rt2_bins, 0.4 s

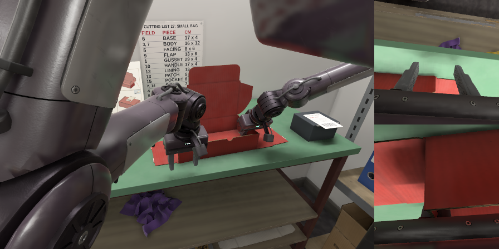R 470 -114 18, 57 2 -82, -2 100 1, 3. L 306 172 53, 21 1 -98, -3 100 0, 62. Base. Camera -144 271 434, 85 -21 -48, -24 -97 0

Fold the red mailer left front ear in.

0 128 128 128 128 128 128 255 168 149 122 128 128 128 112 128 128 128
